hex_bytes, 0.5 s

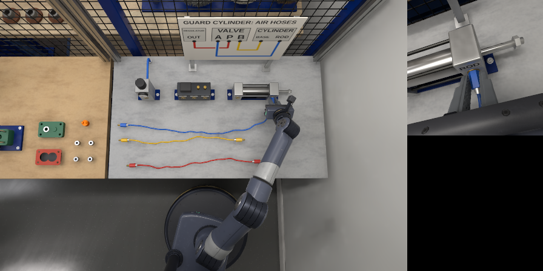R 315 1061 300, -1 73 68, 100 1 0, 16. Base. Camera 1125, 0 99 13, 100 0 0

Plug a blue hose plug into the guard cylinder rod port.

7FE8037FA815801808B2D800800800
